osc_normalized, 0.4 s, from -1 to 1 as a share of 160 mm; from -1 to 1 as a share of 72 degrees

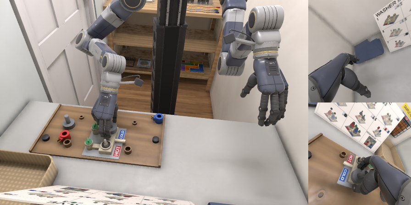R 421 -336 53, -1 0 -100, 92 -40 -1, 56, tips 15 11 124, 24 82 125, 7 82 125, -10 41 60, -22 40 55. L 582 81 257, 2 -2 -100, -100 2 -2, 96, tips 15 12 123, 21 -106 124, 4 -106 125, -13 -107 122, -28 -104 102. Base. Camera 965 -286 657, -73 15 -67, 17 99 4

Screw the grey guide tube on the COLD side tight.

[-0.006, 0.006, -0.003, 0.003, -0.001, 0.539, -0.17, 0.000, 0.000, 0.000, 0.000, 0.000, 0.000, 0.000, 0.000, 0.000, 0.001, 0.008, 0.024, -0.004, 0.004, 0.007, 0.000, -0.002, 0.000, 0.000, 0.000, 0.000, -1.00, 0.000, 0.000, 0.000, 0.000, 0.000, 0.000, 0.000, 0.000, 0.000, 0.000, 0.000, 0.000, 0.000, 0.000, 0.000, 0.000, 0.000, 0.000]
